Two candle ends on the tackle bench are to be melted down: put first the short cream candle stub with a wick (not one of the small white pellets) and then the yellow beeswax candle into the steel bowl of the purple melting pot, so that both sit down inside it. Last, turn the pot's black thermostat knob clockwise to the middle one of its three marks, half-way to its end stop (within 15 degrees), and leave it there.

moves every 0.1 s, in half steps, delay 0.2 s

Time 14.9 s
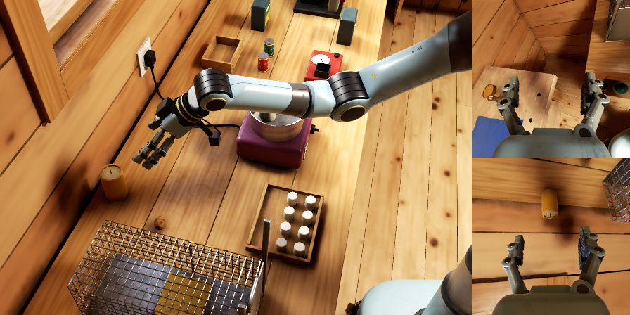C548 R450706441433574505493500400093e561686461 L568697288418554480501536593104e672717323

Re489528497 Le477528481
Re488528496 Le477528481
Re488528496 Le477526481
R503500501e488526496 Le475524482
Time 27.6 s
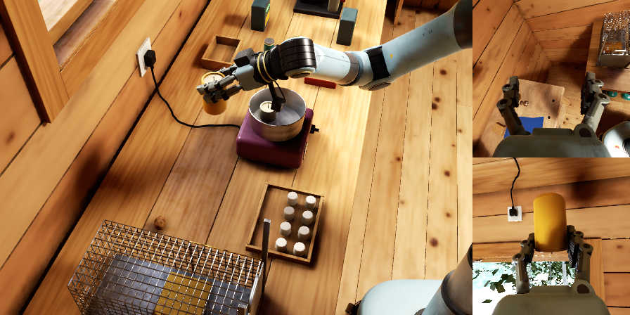C548 R488685469423556530463499407054e585692494 L568638288418554481501535594104e646679309

R600532545501516497500
R600532545499516498500
R599532543499516498500
R597532544501514497500
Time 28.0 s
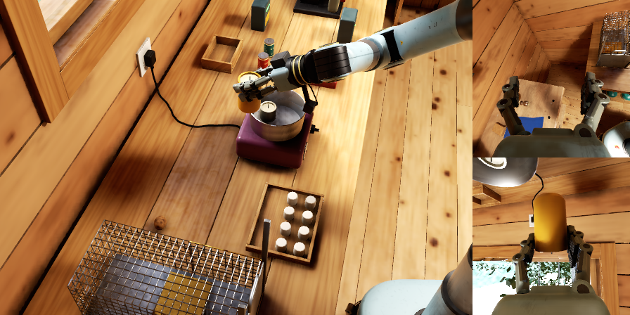C548 R508692478426556538454500411054e597690511 L568637288418554481501535594104e646679309

R590528541501514497500
R572522534502512499500
R551516523
R526508512499504498500
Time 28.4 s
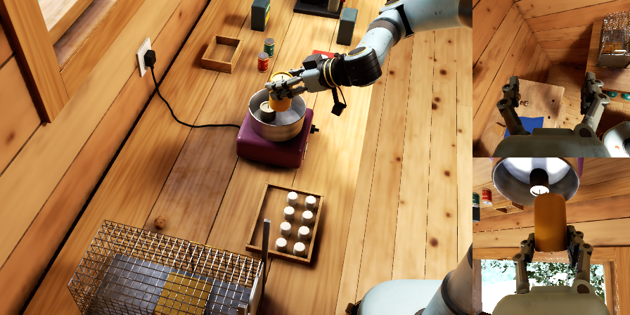C548 R527698486430556544446500416054e605678528 L568637288418554480501535594104e646679309

hold
hold
hold
hold
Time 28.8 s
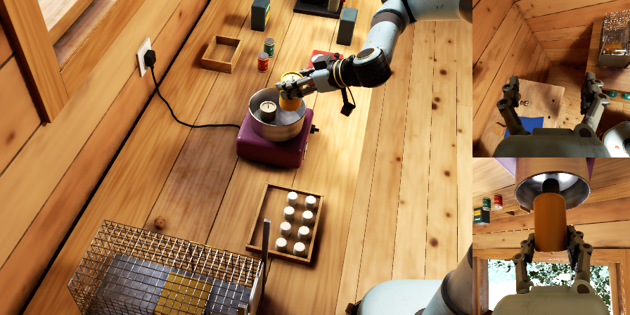C548 R532699489431556546444500417054e607672533 L568637288418554480501535594104e646679309

hold
hold
R502500499
hold
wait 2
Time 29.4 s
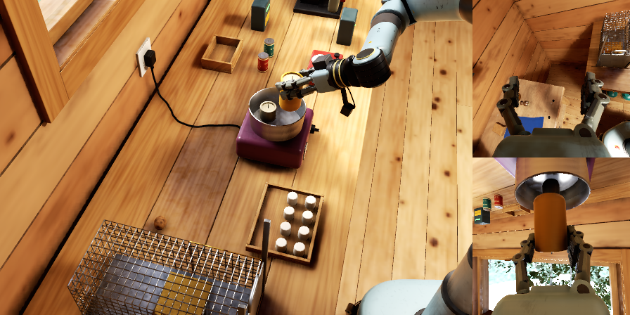C548 R532700489431556546444500417054e607673533 L568637288418554480501535594104e646679309

R500518500
R500540500
R500558500
R499562498
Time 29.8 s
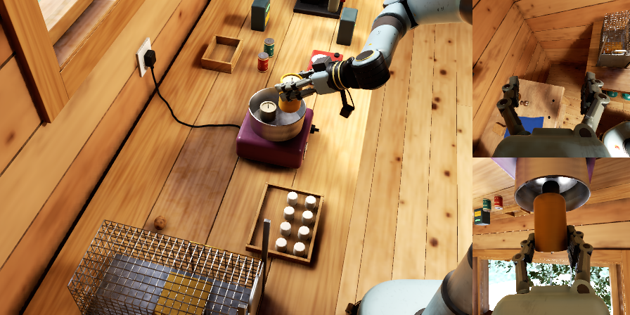C548 R532702489431556546444500417054e608675532 L568637288418554480501535594104e646679309

R499556498
R500544500
R502530499500500500500
R502518499
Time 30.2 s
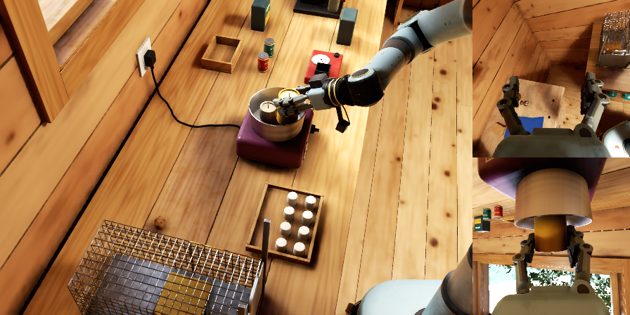C548 R531714489431556546444500417054e619688525 L568637288418554480501535594104e646679309

R502508499
R502502499500500500511
hold
R500502500
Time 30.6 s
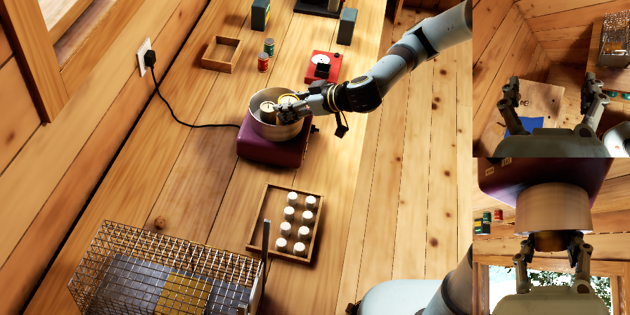C548 R532718489431556547444500417054e622691522 L568637288418554480501535594104e646679309

hold
hold
hold
R510480494
R523462488502498499495
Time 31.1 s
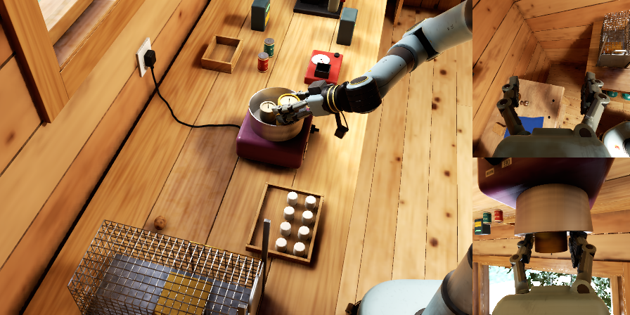C548 R532718489432556547444500417065e623691522 L568637288418554480501535594104e646679309

R543466486511496496500
R557484487522492494490
R565504489530490491500
R563518492533488489494
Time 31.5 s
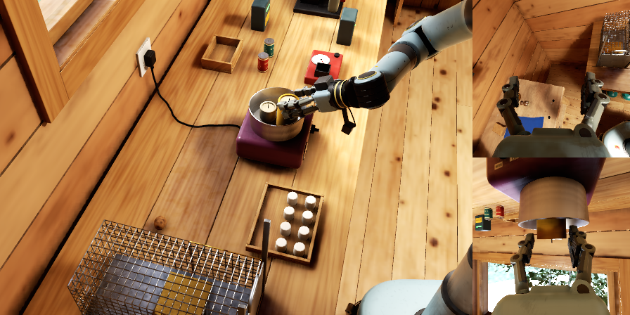C548 R536713486431556547445503416060e624692522 L568637288418554480501535593104e646679309

R556530496534486487500
R550538498534486487494
R544546499535486488500
R540550501533486489494
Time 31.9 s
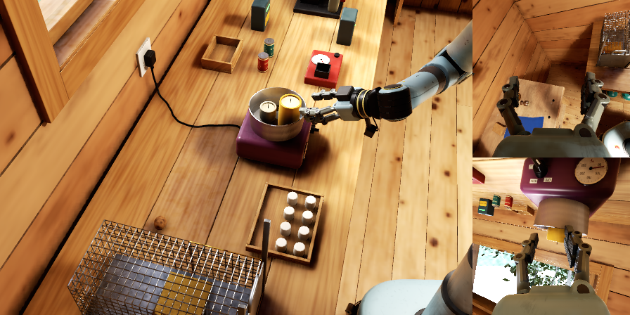C548 R549715484431550552454526415049e644702509 L568637288418554480501535594104e646679309

R536554502533486489500
R532558502533488489495
R529558501532488488500
R526554501531488489500
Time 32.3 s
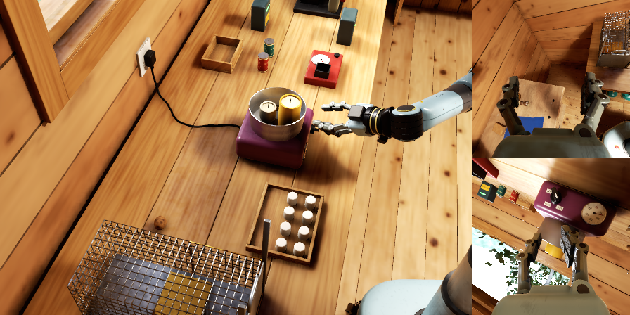C548 R557726484430543557466550420037e663703497 L568637288418554480501535594104e646679309

R523542503523490491500
R515530502515492493500
R507516500507496496500
R502504499502498499497
